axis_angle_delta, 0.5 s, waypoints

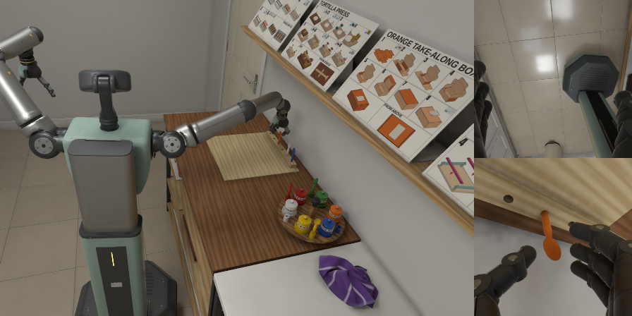R 503 -840 136, 40 -19 -90, 65 75 13, 34, tips 0 -27 145, 23 25 146, 0 25 146, -23 26 147. L 490 413 319, 0 0 -100, 0 -100 0, 126, tips 0 76 145, 23 -74 147, 0 -74 147, -23 -74 147. Base. Camera -1092 -252 1104, 80 -18 -58, -14 -98 12

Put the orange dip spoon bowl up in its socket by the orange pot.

right position: 1.1 -0.9 -3.1; gripper: 3.3; thumb: 0.0 0.0 0.0; index: 0.0 -0.1 0.0; middle: 0.0 -0.1 0.0; ring: 0.0 0.0 0.0
left position: -0.1 0.0 0.1; rotation: 0.53 -0.85 -0.05 0.1
base: 0.0 0.0 0.0
